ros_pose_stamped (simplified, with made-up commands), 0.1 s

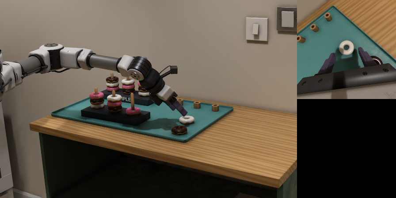R 854 -196 62, 62 -14 -77, -22 -98 1, 68. Camera -260 -1463 624, 59 76 -29, 78 -62 -5
pose: {position: {x: 0.8537, y: -0.1959, z: 0.0619}, orientation: {x: 0.936, y: -0.102, z: 0.335, w: 0.039}}
gripper: {position: 0.0675}

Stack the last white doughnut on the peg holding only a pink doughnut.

pose: {position: {x: 0.8566, y: -0.1965, z: 0.0589}, orientation: {x: 0.936, y: -0.102, z: 0.336, w: 0.040}}
